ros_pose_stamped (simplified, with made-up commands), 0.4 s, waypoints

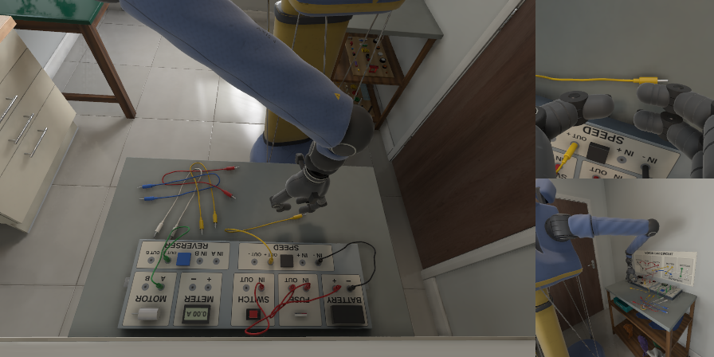R 667 -287 89, -1 -12 -99, 0 99 -12, 20, tips 0 -22 159, 15 21 160, -15 20 161. Base. Camera 961 -482 793, -49 17 -86, 21 97 8
pose: {position: {x: 0.6665, y: -0.2870, z: 0.0890}, orientation: {x: 0.001, y: -0.998, z: 0.061, w: 0.003}}
gripper: {position: 0.0201}
thumb: {thumb_x: 0.0000, thumb_y: -0.0221, thumb_z: 0.1586}
index: {index_x: 0.0152, index_y: 0.0207, index_z: 0.1604}
middle: {middle_x: -0.0152, middle_y: 0.0203, middle_z: 0.1606}
base: {forward: 0.0000, left: 0.0000, turn_left: 0.000}

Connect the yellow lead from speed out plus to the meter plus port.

pose: {position: {x: 0.6621, y: -0.2833, z: 0.0667}, orientation: {x: 0.178, y: -0.983, z: -0.029, w: -0.016}}
gripper: {position: 0.0202}
thumb: {thumb_x: 0.0000, thumb_y: -0.0222, thumb_z: 0.1585}
index: {index_x: 0.0152, index_y: 0.0206, index_z: 0.1601}
middle: {middle_x: -0.0152, middle_y: 0.0202, middle_z: 0.1606}
